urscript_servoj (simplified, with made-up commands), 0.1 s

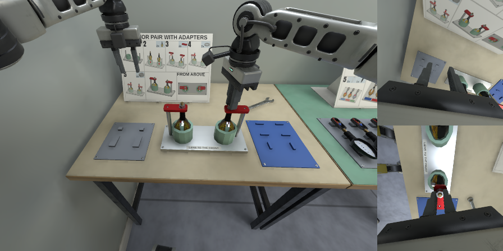R joints 98 18 -89 76 -84 96 -54, 504 -65 161, 0 0 -100, 93 38 0, 16. L joints 107 29 -100 47 102 -99 -146, 586 284 212, 0 0 -100, 29 -96 0, 39. Torso joints 346. Base. Head 8 44. Camera 121 12 422, 71 10 -70, 14 -99 0
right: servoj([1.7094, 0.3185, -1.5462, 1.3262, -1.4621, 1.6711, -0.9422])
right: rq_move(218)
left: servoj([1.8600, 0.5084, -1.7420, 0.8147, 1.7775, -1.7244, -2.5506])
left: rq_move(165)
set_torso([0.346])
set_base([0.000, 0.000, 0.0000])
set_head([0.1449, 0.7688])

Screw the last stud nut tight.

right: servoj([1.7296, 0.3178, -1.5795, 1.3236, -1.4359, 1.6512, -0.4735])
right: rq_move(255)
left: servoj([1.8592, 0.5082, -1.7421, 0.8146, 1.7773, -1.7236, -2.5505])
set_head([0.1421, 0.7679])
